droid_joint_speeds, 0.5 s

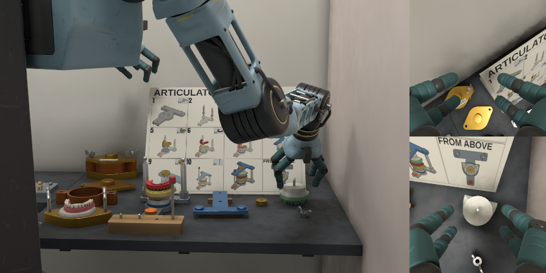R joints 28 9 -20 67 32 -68 57, 594 -121 71, 33 34 -88, 71 -70 0, 68, tips 19 -42 131, 19 42 131, -19 42 131, -19 -41 131. L joints 81 78 -87 126 -130 68 -33, 512 320 300, 60 12 -79, 5 -99 -11, 49, tips 18 33 116, 19 -33 116, -19 -32 116, -19 32 116. Torso joints 872. Base. Camera -428 -743 398, 73 65 -19, 66 -75 -1

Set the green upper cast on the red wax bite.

[0.01, -0.05, 0.00, -0.23, 0.00, 0.19, -0.08, 0.39, 0.000, 0.000, 0.000, 0.000, 0.000, 0.000, 0.000, 0.000, 0.000, 0.000, 0.000, 0.000, 0.00, 0.00, 0.00, 0.00, 0.00, 0.00, 0.00, 0.56, 0.000, 0.000, 0.000, 0.000, 0.000, 0.000, 0.000, 0.000, 0.000, 0.000, 0.000, 0.000, 0.000, 0.000, 0.000, 0.000]
